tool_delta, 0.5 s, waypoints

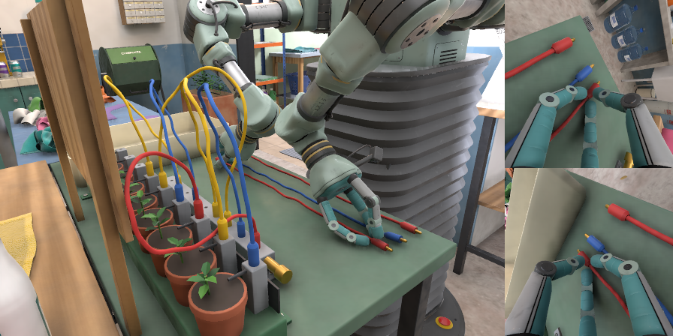R -96 333 891, -46 64 61, 39 77 -51, 13, tips 0 -15 147, 13 4 146, -14 4 146. L 180 333 496, 42 65 -64, 36 -76 -54, 13, tips 0 15 147, 13 -4 146, -14 -4 146. Base. Camera 348, -2 38 93, 100 5 0

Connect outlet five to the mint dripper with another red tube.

R500501504500500500492t500505500i496501501m505502501 L501499504500500500491t500495500i496499501m505499501 B500500500
